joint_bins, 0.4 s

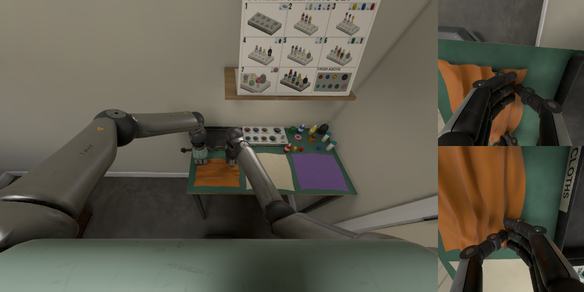R joints 20 -6 -17 72 -4 -92 23, 567 -68 26, 2 0 -100, 100 -1 2, 0, tips 0 -15 143, 23 -3 145, 0 2 146, -23 -3 145. L joints 74 11 -113 62 -60 -1 -38, 565 96 25, -2 0 -100, 100 -1 -2, 0, tips 0 15 143, 23 1 145, 0 -1 146, -23 2 145. Torso joints 870. Base. Head 0 54. Camera 129 1 786, 58 0 -81, 0 -100 0

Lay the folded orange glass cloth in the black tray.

129 128 128 133 128 124 128 0 128 128 128 128 128 128 128 128 128 128 128 128 131 131 130 135 127 124 131 0 128 127 128 128 129 128 128 129 128 128 129 128 128 128 128 128 128 128
